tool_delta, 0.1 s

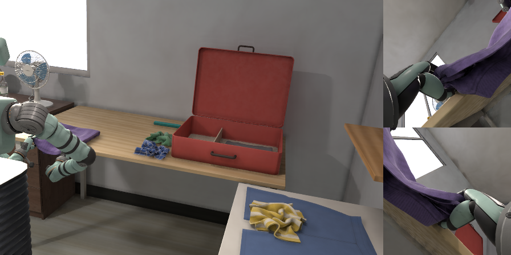R -581 735 1771, 25 14 96, -2 -99 15, 27, tips 13 21 103, 18 60 105, 3 62 105. L -789 735 1822, 24 14 96, -8 99 -12, 13, tips 14 -29 102, 18 -52 103, 4 -58 104. Base. Camera 748, 2 31 95, 100 -8 0

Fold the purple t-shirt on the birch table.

R500500500500500500492t500509499i500494499m500497500 L500500500500500500487t500493498i500506499m500506499 B500500500
